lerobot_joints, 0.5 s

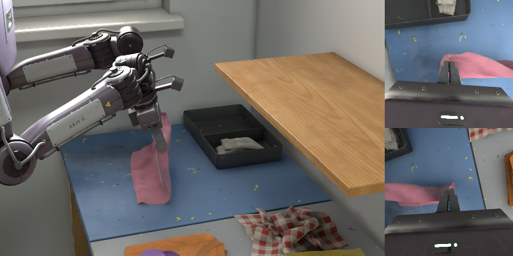R joints 7 2 -30 105 -36 -92 69, 456 0 165, 32 6 -95, -4 -100 -8, 2. L joints -8 0 -2 116 2 -89 -3, 468 215 160, 32 -1 -95, -5 -100 -1, 2. Torso joints 844. Base. Camera 299 -1371 845, 15 90 -42, 99 -16 1
{"right_j1.pos": 7.1, "right_j2.pos": 1.7, "right_j3.pos": -30.2, "right_j4.pos": 104.6, "right_j5.pos": -35.8, "right_j6.pos": -92.3, "right_j7.pos": 69.4, "right_grip.pos": 2, "left_j1.pos": -7.8, "left_j2.pos": 0.5, "left_j3.pos": -2.1, "left_j4.pos": 116.1, "left_j5.pos": 1.8, "left_j6.pos": -89.4, "left_j7.pos": -2.8, "left_grip.pos": 2, "t1.pos": 844.1, "forward.pos": 0.0, "left.pos": 0.0, "turn_left.pos": 0.0}

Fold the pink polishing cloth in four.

{"right_j1.pos": 7.6, "right_j2.pos": 1.8, "right_j3.pos": -30.1, "right_j4.pos": 103.9, "right_j5.pos": -35.7, "right_j6.pos": -91.9, "right_j7.pos": 69.3, "right_grip.pos": 5, "left_j1.pos": -7.4, "left_j2.pos": 0.2, "left_j3.pos": -1.7, "left_j4.pos": 115.6, "left_j5.pos": 1.7, "left_j6.pos": -89.2, "left_j7.pos": -3.2, "left_grip.pos": 0, "t1.pos": 844.1, "forward.pos": -0.2, "left.pos": -0.1, "turn_left.pos": 0.0}
